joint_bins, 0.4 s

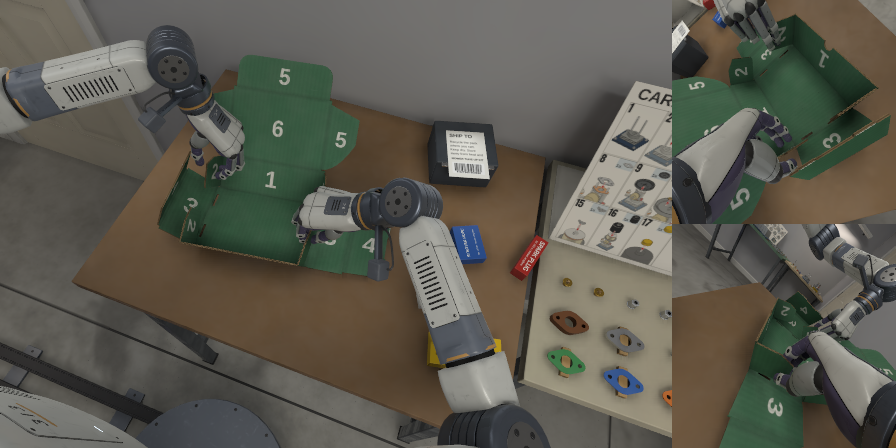R joints 47 46 -49 95 106 -70 -66, 505 -132 850, 3 26 -96, -11 96 26, 0, tips 17 42 124, 25 54 126, 5 53 124, -10 43 56, -22 42 50. L joints 79 26 -80 78 89 -84 -32, 568 99 874, -11 40 -91, -8 91 41, 26, tips 15 -26 124, 24 -67 125, 6 -67 125, -10 -40 66, -22 -39 59. Torso joints 633. Camera 189 -283 1513, 47 16 -87, 34 -94 1

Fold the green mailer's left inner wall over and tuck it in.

128 128 128 128 128 128 128 0 128 128 128 128 128 128 128 128 128 128 128 128 128 128 128 125 128 127 128 126 130 127 70 128 128 128 128 128 128 128 128 128 128 128 128 128 128 128 128
